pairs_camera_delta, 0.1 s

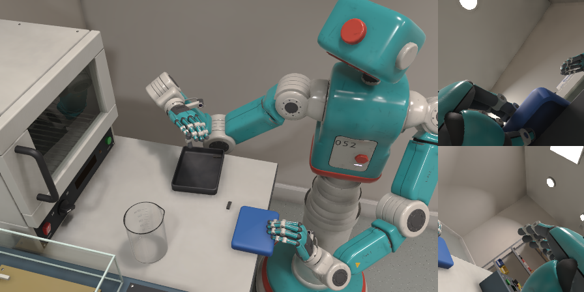R -43 -5 838, 31 95 -4, 35 -15 -92, 63, tips 10 -18 75, 14 80 75, 3 81 76, -8 81 73, -19 78 61. L 103 158 806, -96 -25 11, -11 71 69, 7, tips 10 -20 83, 14 -36 84, 3 -37 83, -9 -37 81, -19 -37 72. Camera 671, -1 -74 -67

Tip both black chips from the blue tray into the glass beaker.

R: grip=-1 thumb thumb_x=+1 thumb_y=-1 thumb_z=+0 index index_x=+0 index_y=+1 index_z=+0 middle middle_x=+0 middle_y=+0 middle_z=+0 ring ring_x=+0 ring_y=+1 ring_z=+0 little little_x=+0 little_y=+1 little_z=-1 | L: position x=+0 y=-2 z=-2 rotation rx=+0.0 ry=+0.0 rz=+0.0 grip=-7 thumb thumb_x=+0 thumb_y=-8 thumb_z=-3 index index_x=-1 index_y=+6 index_z=-2 middle middle_x=+0 middle_y=+3 middle_z=+0 ring ring_x=+0 ring_y=+3 ring_z=-2 little little_x=+1 little_y=+2 little_z=+0
